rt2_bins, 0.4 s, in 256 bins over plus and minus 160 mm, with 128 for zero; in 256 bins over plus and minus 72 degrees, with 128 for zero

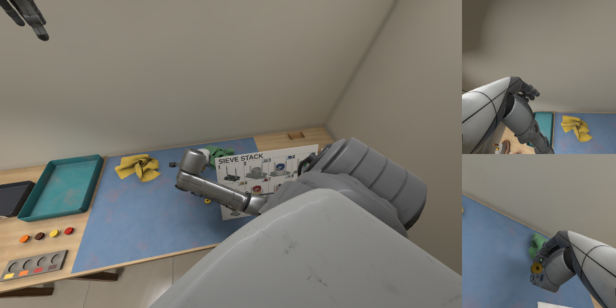R 537 -269 100, 0 0 -100, 66 -75 0, 20, tips 16 33 134, 25 69 135, 6 69 135, -11 63 131. L 691 -61 670, 0 0 -100, -100 0 0, 104, tips 9 10 133, 25 -112 135, 6 -113 135, -11 -113 131. Base. Head -43 52. Camera 111 -53 783, 45 -43 -79, -69 -73 0

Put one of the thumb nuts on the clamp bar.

0 137 86 177 128 128 124 244 128 129 128 128 127 128 128 128 128 128 128 128 128 128 128 128 128 128 0 128 128 128 128 128 128 128 128 128 128 128 128 128 128 128 128 128
